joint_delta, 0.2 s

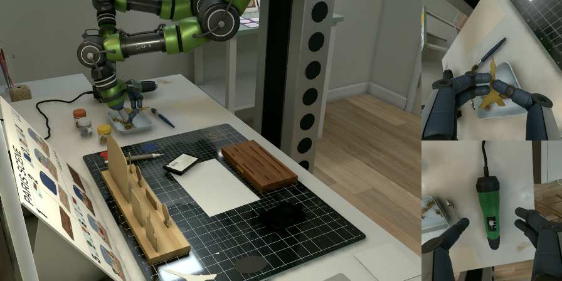R joints 19 -4 105 41 -104 90, 433 -269 112, 0 0 -100, -18 -98 0, 80, tips 0 -49 146, 12 48 146, -12 48 146. L joints -22 22 61 -4 -100 -114, 438 6 69, -65 -31 -69, 38 65 -65, 2, tips 0 10 130, 12 -9 131, -12 -9 131. Torso joints 702. Base. Camera 817 1213 634, -40 -78 -47, -89 46 0

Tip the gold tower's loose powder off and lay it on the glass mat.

R500500500500500500501t500501500i500499501m500499501 L522484517497439621498t500495497i500503499m500504498 B500500500
